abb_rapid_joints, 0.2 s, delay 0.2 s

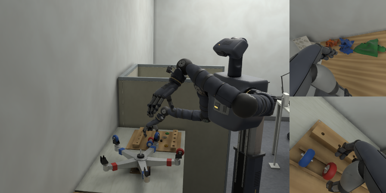R joints -31 22 57 92 48 -56 -18, 214 -654 822, 0 0 -100, 82 -57 0, 63, tips 15 7 124, 24 85 125, 6 85 125, -10 40 66, -21 39 60. L joints 103 32 -73 103 71 -98 66, 546 96 1280, 0 0 -100, -100 0 0, 96, tips 15 12 123, 21 -106 124, 4 -106 125, -13 -107 122, -28 -104 102. Torso joints 790. Base. Camera 1134 1150 1672, -42 -87 -26, -90 43 0
T_ROB_R: MoveAbsJ [-30.6,22.1,56.7,91.9,48.2,-55.7,-18.3], vmax, fine, tool0;
T_ROB_R: g_MoveTo 63.1;
T_ROB_R: Set_thumb [14.7,7.3,123.9];
T_ROB_R: Set_index [23.8,85.4,125.2];
T_ROB_R: Set_middle [6.4,85.5,124.7];
T_ROB_R: Set_ring [-10.0,39.8,66.0];
T_ROB_R: Set_little [-21.4,39.4,59.9];
T_ROB_L: MoveAbsJ [102.9,32.3,-72.8,103.0,71.0,-97.9,66.4], vmax, fine, tool0;
T_ROB_L: g_MoveTo 96.0;
T_ROB_L: Set_thumb [15.1,12.0,123.1];
T_ROB_L: Set_index [21.1,-105.7,124.2];
T_ROB_L: Set_middle [4.0,-106.2,125.3];
T_ROB_L: Set_ring [-12.5,-106.9,121.5];
T_ROB_L: Set_little [-28.1,-104.4,102.2];
Set_torso [790.4];
Set_base [0.0,0.0,0.0];

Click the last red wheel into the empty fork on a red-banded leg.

T_ROB_R: MoveAbsJ [-29.3,21.7,55.0,87.5,49.0,-52.0,-21.7], vmax, fine, tool0;
T_ROB_R: g_MoveTo 63.2;
T_ROB_R: Set_thumb [14.8,7.2,123.9];
T_ROB_R: Set_index [23.8,85.6,125.2];
T_ROB_R: Set_middle [6.4,85.6,124.8];
T_ROB_R: Set_ring [-10.0,39.8,66.2];
T_ROB_R: Set_little [-21.3,39.5,59.5];
Set_base [0.1,0.0,0.0];
